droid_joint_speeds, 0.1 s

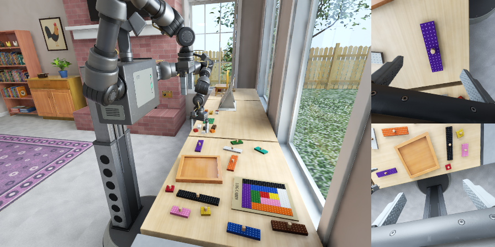R joints 156 10 -124 121 -38 46 -157, 377 -89 1207, 0 0 -100, 0 -100 0, 110. L joints 94 42 -123 133 -65 -18 62, 357 282 854, 0 0 -100, -91 41 0, 110. Torso joints 748. Base. Camera 580 -910 1382, -24 90 -37, 97 24 -4

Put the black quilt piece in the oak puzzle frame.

[-0.07, 0.07, 0.18, -0.06, -0.24, 0.06, 0.41, 0.00, 0.01, 0.00, 0.00, 0.01, -0.01, 0.01, 0.00, 0.00, -0.026, 0.000, 0.000, 0.00]
